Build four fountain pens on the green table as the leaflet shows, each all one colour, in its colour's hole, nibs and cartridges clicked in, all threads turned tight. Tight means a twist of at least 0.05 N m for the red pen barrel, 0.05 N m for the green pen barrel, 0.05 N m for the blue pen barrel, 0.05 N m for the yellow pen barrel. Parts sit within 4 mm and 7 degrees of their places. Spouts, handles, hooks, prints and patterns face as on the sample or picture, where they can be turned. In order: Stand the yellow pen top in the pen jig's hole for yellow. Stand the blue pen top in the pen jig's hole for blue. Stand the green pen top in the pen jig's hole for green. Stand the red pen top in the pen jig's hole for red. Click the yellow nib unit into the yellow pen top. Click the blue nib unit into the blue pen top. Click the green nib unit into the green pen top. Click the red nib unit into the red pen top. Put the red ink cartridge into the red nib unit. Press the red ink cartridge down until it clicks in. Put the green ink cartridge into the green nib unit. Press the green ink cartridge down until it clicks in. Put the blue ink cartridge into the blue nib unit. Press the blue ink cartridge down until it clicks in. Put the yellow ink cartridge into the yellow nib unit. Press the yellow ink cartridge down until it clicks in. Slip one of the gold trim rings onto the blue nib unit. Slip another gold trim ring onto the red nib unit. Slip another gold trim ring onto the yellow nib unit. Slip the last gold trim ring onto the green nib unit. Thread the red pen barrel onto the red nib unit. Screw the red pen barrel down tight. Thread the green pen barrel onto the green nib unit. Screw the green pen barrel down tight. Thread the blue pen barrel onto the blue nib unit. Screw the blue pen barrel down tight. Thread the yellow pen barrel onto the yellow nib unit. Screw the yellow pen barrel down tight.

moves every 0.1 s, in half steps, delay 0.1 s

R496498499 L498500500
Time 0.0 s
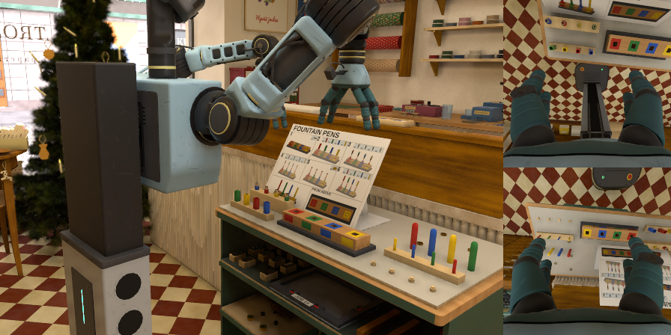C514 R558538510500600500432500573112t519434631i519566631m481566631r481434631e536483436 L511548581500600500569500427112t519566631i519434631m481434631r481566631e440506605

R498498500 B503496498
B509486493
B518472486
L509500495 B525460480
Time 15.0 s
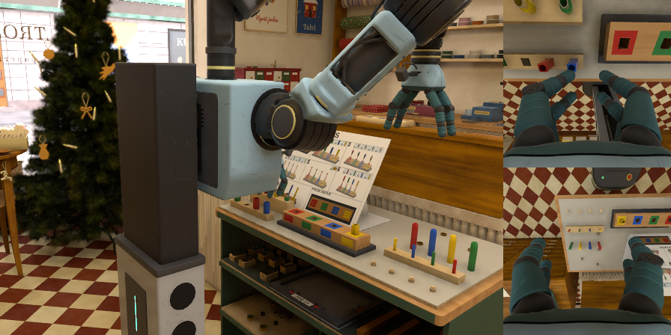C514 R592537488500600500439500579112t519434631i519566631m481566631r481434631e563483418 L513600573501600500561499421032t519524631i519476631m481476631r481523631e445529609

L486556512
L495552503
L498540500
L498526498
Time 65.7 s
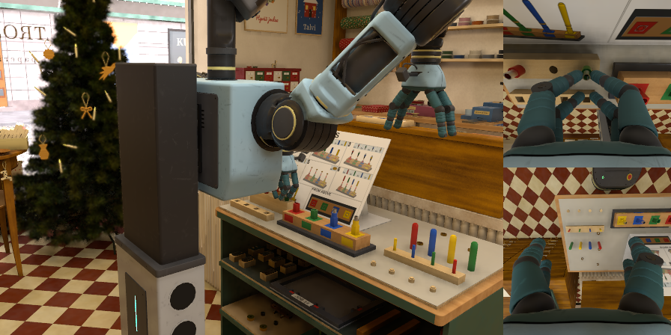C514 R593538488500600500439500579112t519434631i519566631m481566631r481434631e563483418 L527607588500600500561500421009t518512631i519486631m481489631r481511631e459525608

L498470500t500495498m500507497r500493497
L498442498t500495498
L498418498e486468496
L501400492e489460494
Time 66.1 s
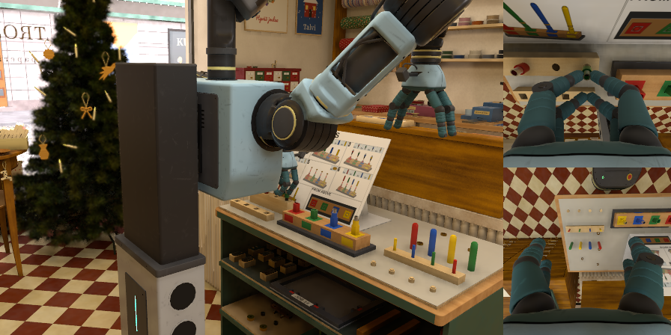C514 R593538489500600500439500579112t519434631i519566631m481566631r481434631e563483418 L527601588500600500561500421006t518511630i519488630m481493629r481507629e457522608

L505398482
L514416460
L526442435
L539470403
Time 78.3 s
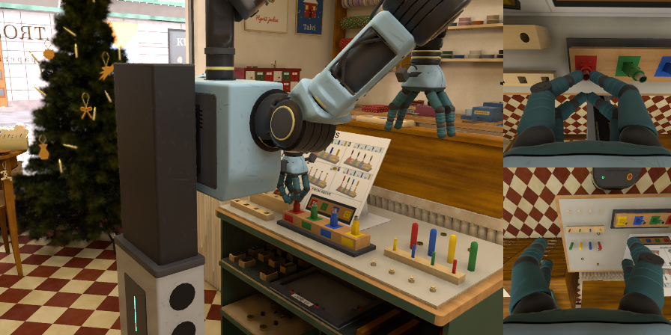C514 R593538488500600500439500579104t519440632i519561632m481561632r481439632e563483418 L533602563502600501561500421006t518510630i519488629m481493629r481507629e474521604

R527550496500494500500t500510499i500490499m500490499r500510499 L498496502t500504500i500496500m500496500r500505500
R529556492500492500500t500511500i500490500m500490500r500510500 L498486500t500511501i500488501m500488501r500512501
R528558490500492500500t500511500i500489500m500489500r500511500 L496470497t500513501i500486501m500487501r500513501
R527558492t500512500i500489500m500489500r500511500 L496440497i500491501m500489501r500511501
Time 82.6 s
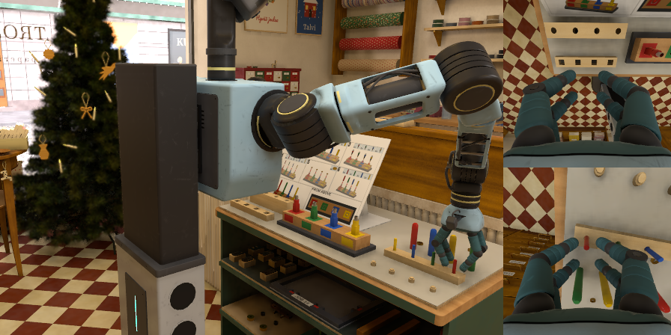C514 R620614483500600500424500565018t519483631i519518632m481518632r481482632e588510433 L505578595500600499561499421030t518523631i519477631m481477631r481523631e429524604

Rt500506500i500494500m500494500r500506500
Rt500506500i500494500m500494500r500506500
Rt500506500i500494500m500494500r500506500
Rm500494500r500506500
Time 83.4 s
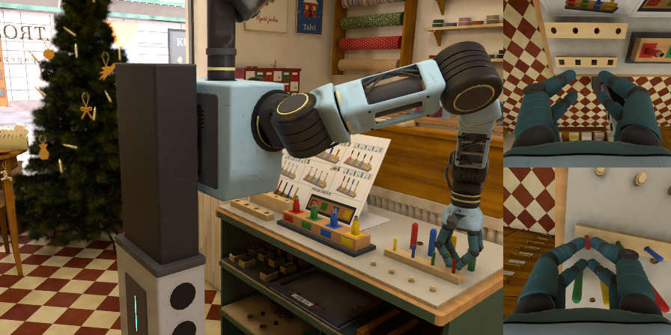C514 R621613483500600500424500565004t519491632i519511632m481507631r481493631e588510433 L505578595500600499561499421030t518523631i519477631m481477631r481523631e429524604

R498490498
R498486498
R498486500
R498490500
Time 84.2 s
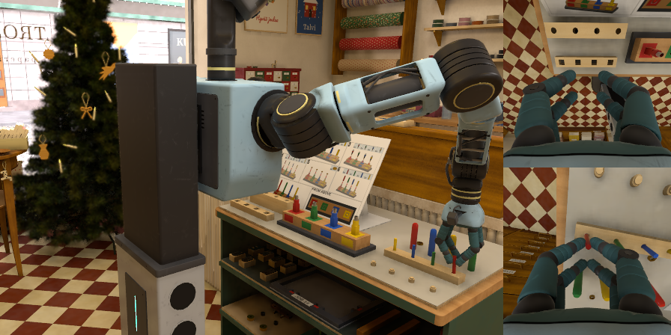C514 R620611483500600500424500565004t519491631i519511632m481507631r481493631e587509432 L505578595500600499561499421030t518523631i519477631m481477631r481523631e429524604

hold
R498488500
R498472500
R498444500
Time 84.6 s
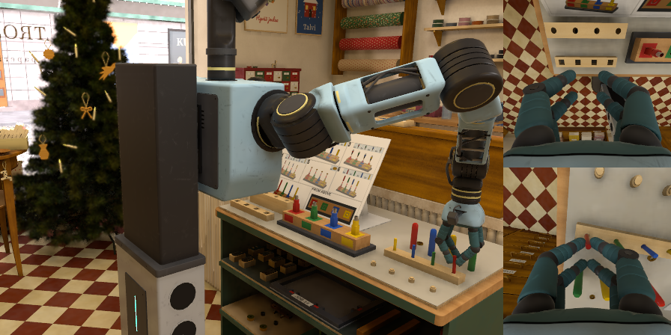C514 R620610483500600500424500565004t519491631i519511632m481507631r481493631e587508432 L505578595500600499561499421030t518523631i519477631m481477631r481523631e429524604

R498418500
R493398503500498500500
R486388510500496500500
R470398528500490500500
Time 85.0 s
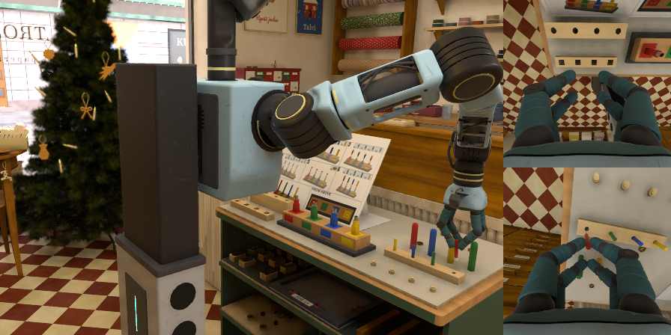C514 R620599483500600500424500565004t519491631i519511632m481507631r481493631e584504428 L505578595500600499561499421030t518523631i519477631m481477631r481523631e429524604

R450416549500484500500e485466506
R426444576500478502500e495472532
R409468596500472502500e507486548
R395488608500468502500e513496561
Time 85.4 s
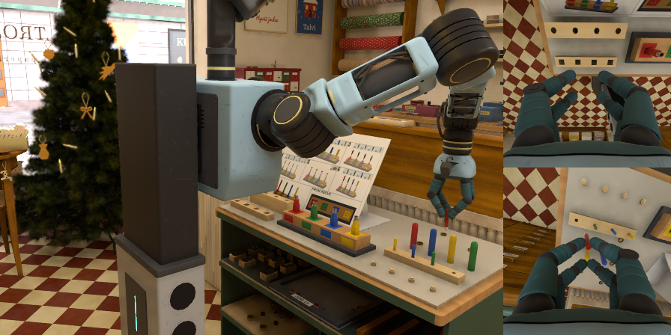C514 R612583492501600500418500558004t519491631i519511632m481507631r481493631e581497430 L505578595500600500561499421030t518523631i519477631m481477631r481523631e429524604

R388496613500464500500e518506571
R386500614502464500500e520514580
R386500614502464502500e517516589
R386500614502464502500e518530594
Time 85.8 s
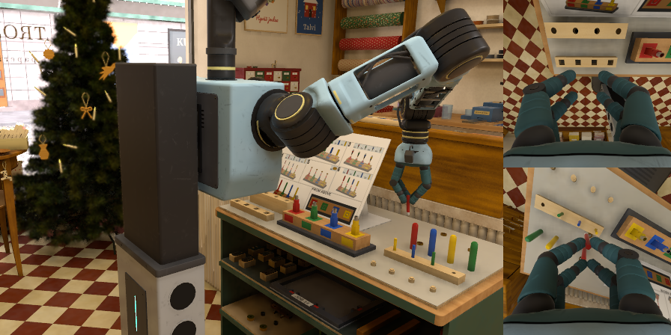C514 R594582511501600499408501540004t519491631i519511632m481507631r481493631e584498443 L505578595500600500561499421030t518523631i519477631m481477631r481523631e429524604

R386502610502464502500e531574590
R413500584504472503500e536592560
R450500547e526572532
hold
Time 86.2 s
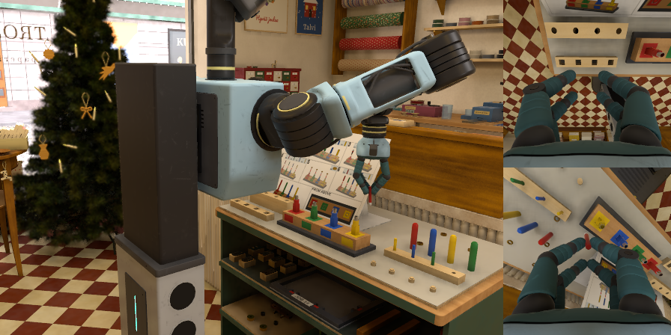C514 R577582528501600499402501522004t519491631i519511632m481507631r481493631e588509456 L505578595500600499561499421030t518523631i519477631m481477631r481523631e429524604

hold
hold
R498500498
hold
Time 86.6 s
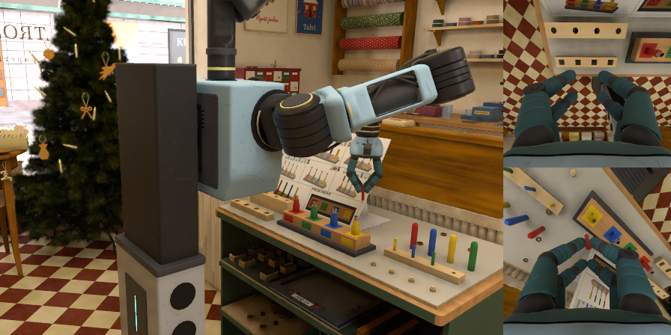C514 R576582529500600500402500521004t519491631i519511632m481507631r481493631e588510455 L505578595500600500561499421030t518523631i519477631m481477631r481523631e429524604

hold
hold
hold
R499500496
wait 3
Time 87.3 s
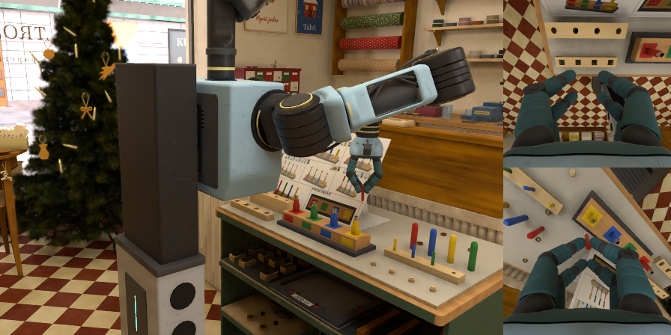C514 R576583529500600500402500521004t519491631i519511632m481507631r481493631e588510455 L505578595500600499561499421030t518523631i519477631m481477631r481523631e429524604

B500501503
B501504513
B502509527
B504514542
B505518554
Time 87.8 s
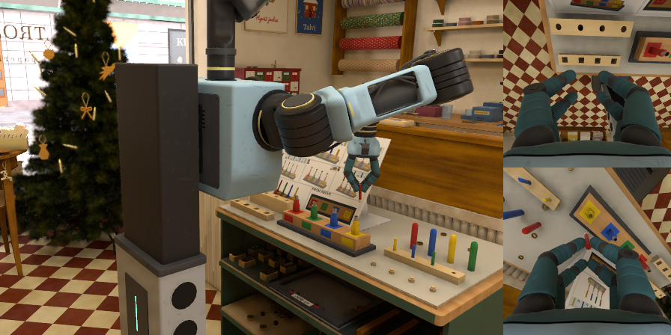C514 R573583536499600501401499516004t519491631i519511632m481507631r481493631e589510466 L499578598500600500565500424030t518523631i519477631m481477631r481523631e419524604

B505522564
B505524572
B505526576
B505526578
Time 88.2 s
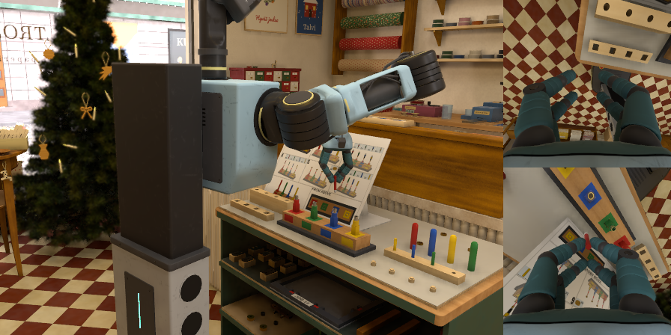C514 R556583563500600500400500497004t519491631i519511632m481507631r481493631e585510498 L472578609500600499578499438030t518523631i519477631m481477631r481523631e391524599

B505526576
B505524572
B505521564
B504518554
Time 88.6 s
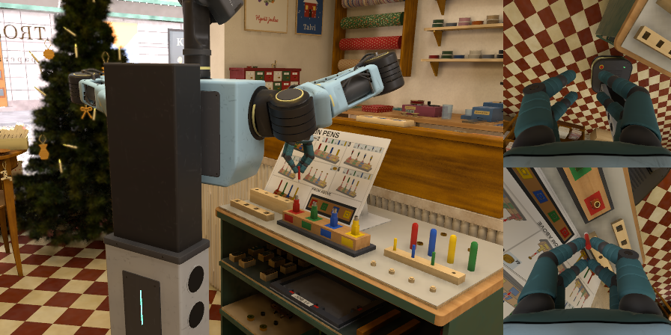C514 R532583588500600500403500476004t519491631i519511632m481507631r481493631e575510530 L439578615501600500590499456030t518523631i519477631m481477631r481523631e364524589

B503514542
B502509529
B501504514
hold
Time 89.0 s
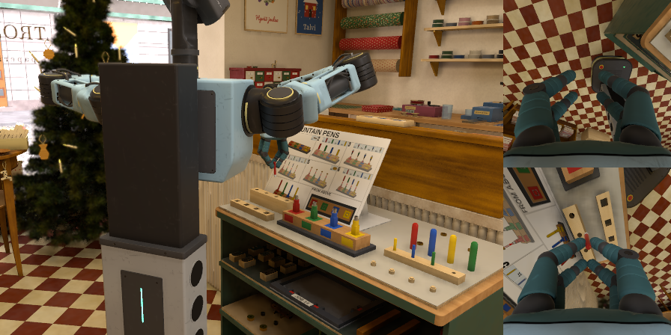C514 R517583598500600500406500465004t519491631i519511632m481507631r481493631e569510543 L422578615501600500594499466030t518523631i519477631m481477631r481523631e353524582

hold
hold
hold
hold
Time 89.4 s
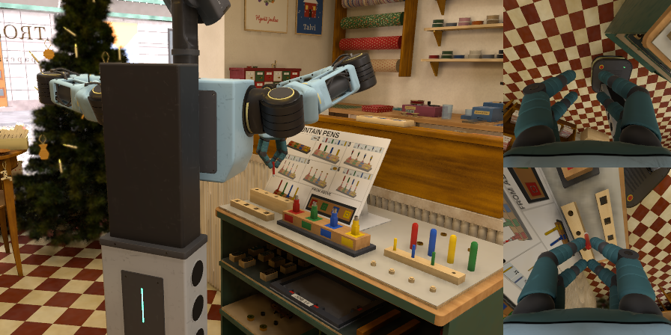C514 R518583598499600500406500465004t519491631i519511632m481507631r481493631e569510542 L423578615501600500594499466030t518523631i519477631m481477631r481523631e354524582

R500498498
hold
hold
R508500487
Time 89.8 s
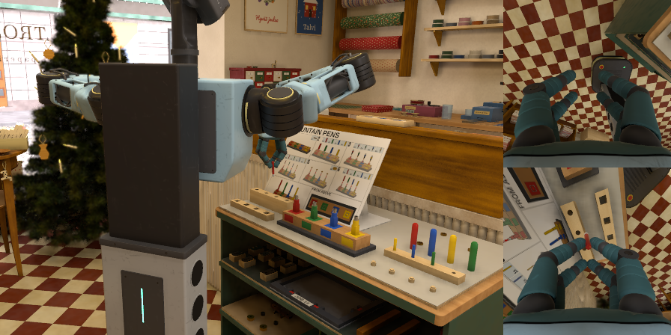C514 R518583598500600500406500465004t519491631i519511632m481507631r481493631e569510542 L423578615501600500594499466030t518523631i519477631m481477631r481523631e353524582

R514500474500502500500e511488479
R532500448500506500500e521472455
R547498426500510500500e531462430
R563498402500514500500
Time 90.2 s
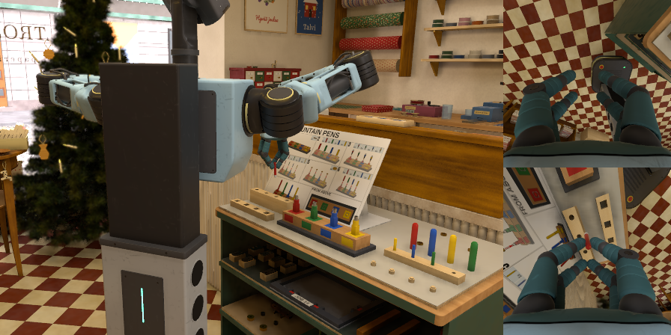C514 R521583593500600500406500467004t519491631i519511632m481507631r481493631e572506536 L423578616501600500594499466030t518523631i519477631m481477631r481523631e353524582

R571500389500514500500e551488386
R564502394500512500500e543496391
R552506413498510500500e534506408
R533510444
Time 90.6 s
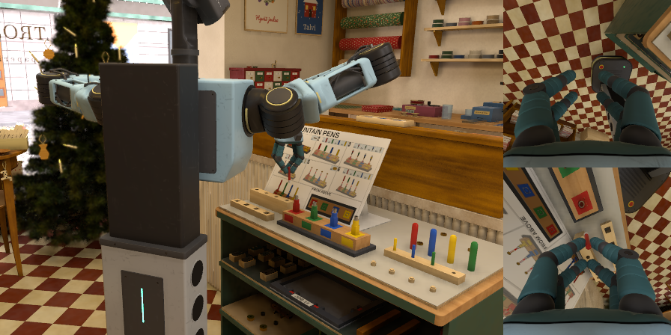C514 R532583576499600502403500474004t519491631i519511632m481507631r481493631e580505517 L423578615501600500594499466030t518523631i519477631m481477631r481523631e354524582

R517514470
R508514487
R503512494
hold
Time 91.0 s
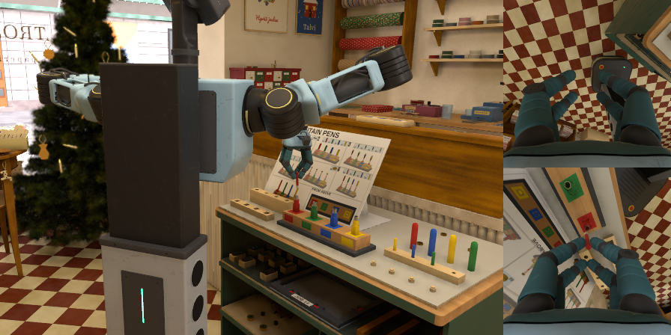C514 R535585571499600500403500476004t519491631i519511632m481507631r481493631e581507514 L423578615501600500594499466030t518523631i519477631m481477631r481523631e354524582

R501502496
hold
hold
hold
hold
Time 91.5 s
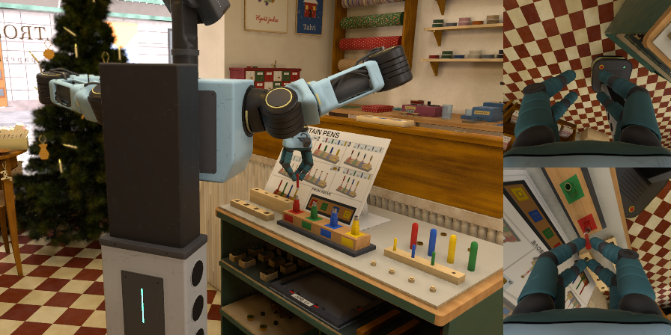C514 R536586571500600500403500476004t519491631i519511632m481507631r481493631e581507514 L423578615501600500594499466030t518523631i519477631m481477631r481523631e354524582

hold
R500506498499502508500t500505498i500490495m500495497r500505497
R503512496496502514500t500506498i500489495m500493497r500507497
R503518496496502514500
R503522496
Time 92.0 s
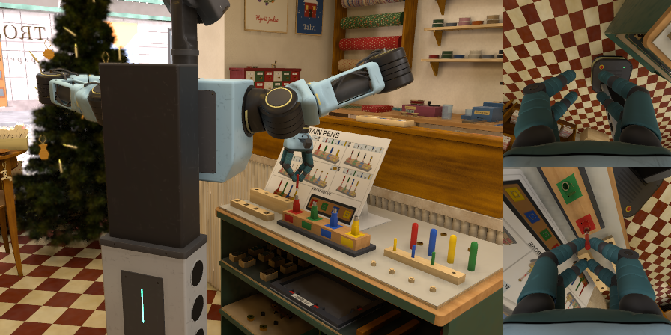C514 R536587571494600498403494477003t519491631i519510631m481506630r481494630e582509513 L423578615501600500594499466030t518523631i519477631m481477631r481523631e354524582

R500520498
R498518498
R498514498
R498510498
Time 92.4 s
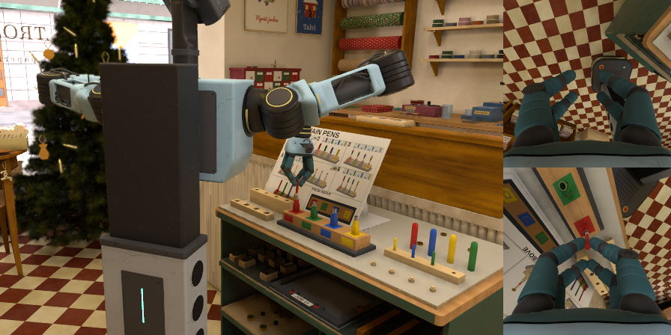C514 R536591571493600498403493477003t519491631i519510631m481506630r481494630e582510513 L423578615501600500594499466030t518523631i519477631m481477631r481523631e354524582

R500506498
hold
hold
hold
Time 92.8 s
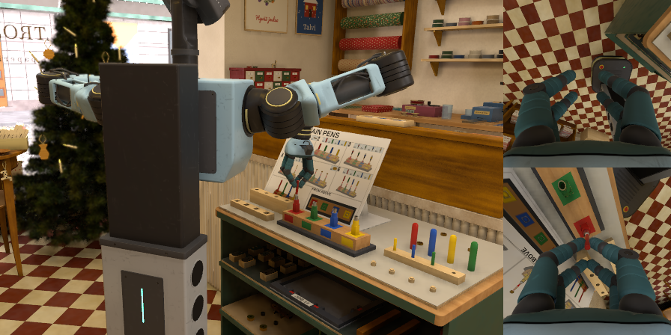C514 R536591571493600498403493477003t519491631i519510631m481506630r481494630e582510514 L423578615501600500594499466030t518523631i519477631m481477631r481523631e354524582

R496506497502484500500t500510495i500485493m500489494r500511494
R492508497502468500500t500515493i500478489m500482490r500518490
R491510495500456500500t500515492i500477487m500481489r500519489
R491510495500452500500e491486519
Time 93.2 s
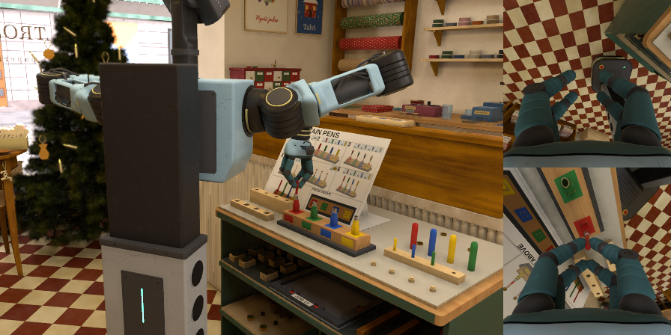C514 R535592570493600498407493464001t519492631i519510631m481505630r481495630e582510515 L423578615501600500594499466030t518523631i519477631m481477631r481523631e354524582

R493510495500452500500t500514493e487478518
R493508495500454500500
R495506495500468500500
R497506495500482502500
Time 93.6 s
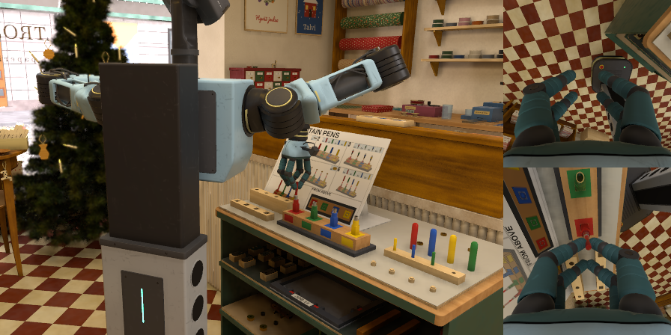C514 R533593570495600496419493442001t519492630i519510631m481505630r481495630e580507518 L423578615501600500594499466030t518523631i519477631m481477631r481523631e354524583

hold
R501504496
hold
hold
